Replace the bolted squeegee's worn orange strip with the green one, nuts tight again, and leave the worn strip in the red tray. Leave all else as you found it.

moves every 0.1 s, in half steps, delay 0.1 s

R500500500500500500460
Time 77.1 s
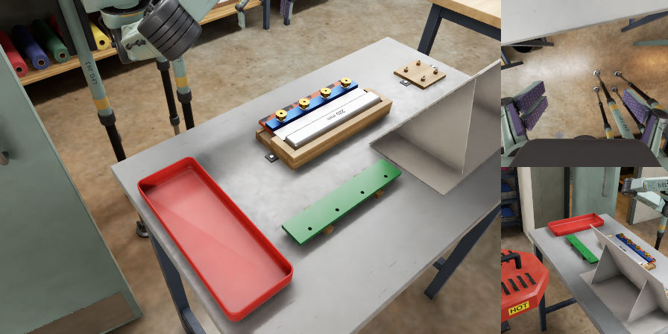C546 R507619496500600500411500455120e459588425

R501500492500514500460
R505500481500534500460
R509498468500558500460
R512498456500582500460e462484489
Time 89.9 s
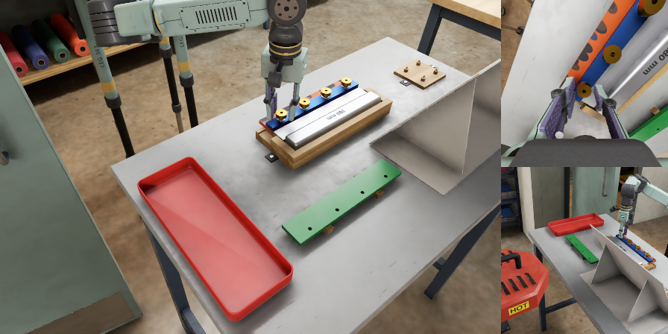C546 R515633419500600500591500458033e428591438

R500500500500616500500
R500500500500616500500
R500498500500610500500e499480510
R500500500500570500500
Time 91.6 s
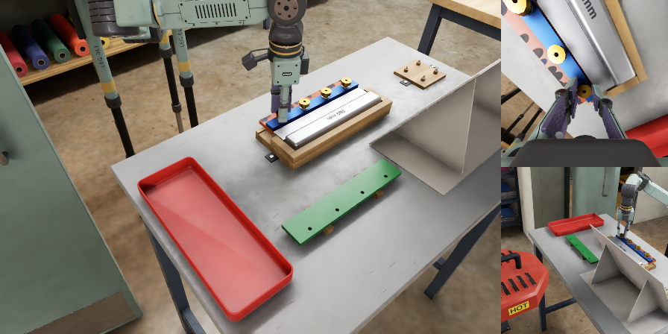C546 R515633419500600500506500400023e428587440

R500500500500436500500
R500500500500406500500
R500500500500390500500
R500500500500384500500
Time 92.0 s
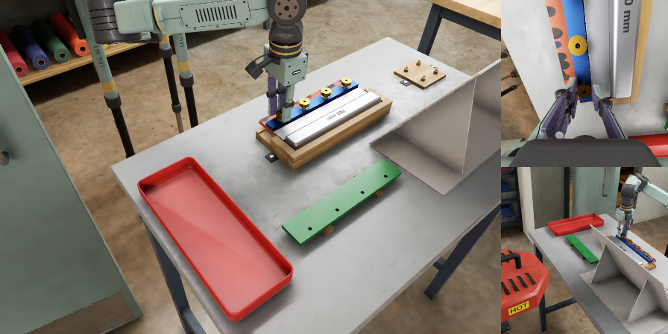C546 R515633419500600500558500419023e428590439

R500500498500382500500
R500500498500382500500
R500500500500384500500
R500500500500384500500
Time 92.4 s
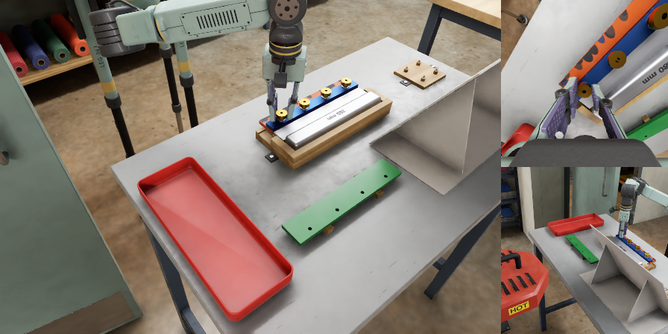C546 R515633419500600500600500494023e429595437

R500500500500384500500
R500500500500382500500
R500500500500384500500
R500500500500384500500
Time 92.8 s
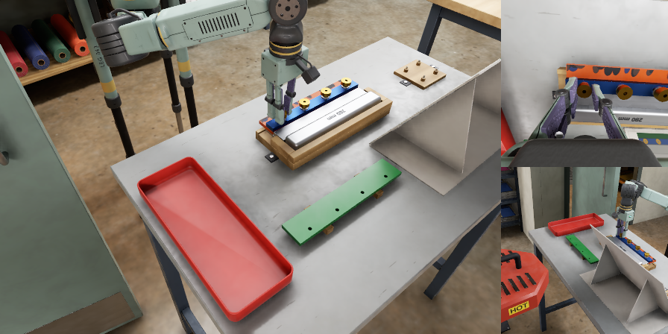C546 R515633419500600500568500573023e430599435

R500500500500382500500e500500500
R500500500500384500500
R500500500500384500500
R500500500500384498500e500504498
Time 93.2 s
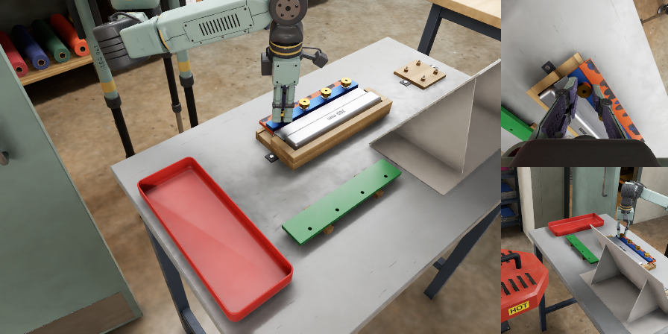C546 R515633419500600500486500599023e431600435

R500500500500384498500e496488503
R500500500500382500500
R500500500500384500500
R500500500500384500500e498498500
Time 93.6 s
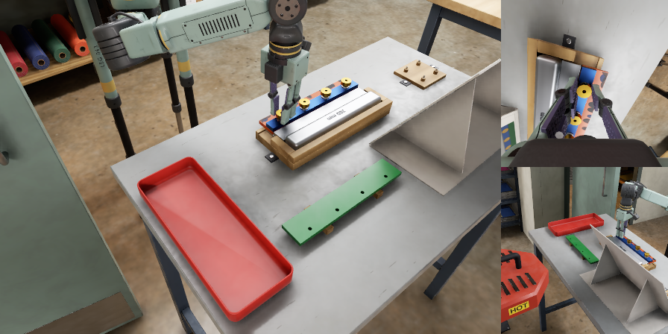C546 R515633419500600500415500553023e430600434

R500500500500382500500
R500500502500384500500
R500500502500382500500e502504500
R500500502500384500500e497486505
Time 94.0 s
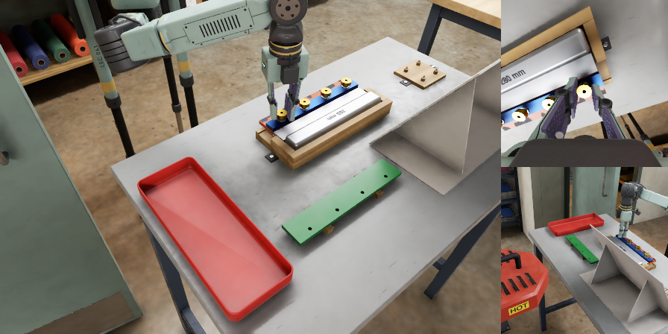C546 R515633419500600500405500468023e431601434

R500500502500382500500
R500500500500384500500
R500500500500408500500
R500500500500458500500
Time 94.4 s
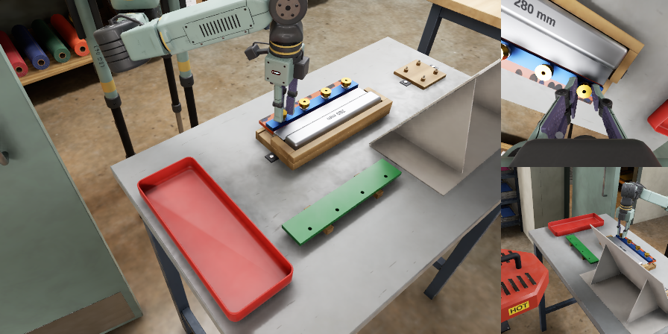C546 R515633419500600500463500407023e431601434

R500500500500488500500
hold
hold
R500500500500500500510
R500500500500500500509
